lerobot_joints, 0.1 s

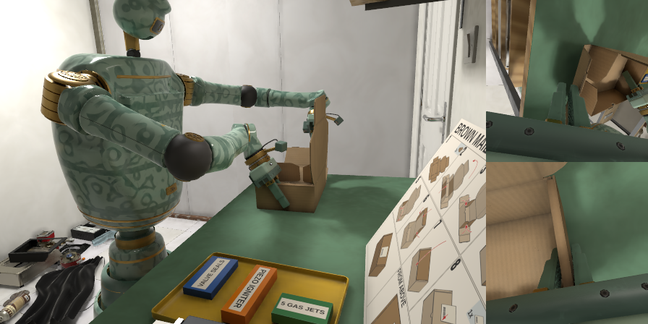R joints 76 9 -91 101 72 -114 129, 493 19 27, 54 -4 -84, -1 -100 4, 16. L joints 82 62 -77 68 152 -101 31, 523 382 93, -3 -60 -80, -2 -80 60, 6. Torso joints 297. Base. Camera 676 -833 349, -32 92 -23, 95 32 -6
{"right_j1.pos": 75.8, "right_j2.pos": 8.8, "right_j3.pos": -90.8, "right_j4.pos": 100.7, "right_j5.pos": 71.8, "right_j6.pos": -114.5, "right_j7.pos": 128.9, "right_grip.pos": 14, "left_j1.pos": 81.5, "left_j2.pos": 62.0, "left_j3.pos": -77.4, "left_j4.pos": 67.8, "left_j5.pos": 152.0, "left_j6.pos": -101.1, "left_j7.pos": 31.2, "left_grip.pos": 5, "t1.pos": 297.4, "forward.pos": 0.0, "left.pos": 0.0, "turn_left.pos": 0.0}

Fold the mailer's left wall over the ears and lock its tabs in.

{"right_j1.pos": 75.5, "right_j2.pos": 8.6, "right_j3.pos": -91.3, "right_j4.pos": 100.3, "right_j5.pos": 71.1, "right_j6.pos": -114.5, "right_j7.pos": 129.3, "right_grip.pos": 14, "left_j1.pos": 81.3, "left_j2.pos": 61.9, "left_j3.pos": -77.1, "left_j4.pos": 68.3, "left_j5.pos": 152.8, "left_j6.pos": -100.8, "left_j7.pos": 31.5, "left_grip.pos": 7, "t1.pos": 297.2, "forward.pos": -0.2, "left.pos": 0.0, "turn_left.pos": 0.0}
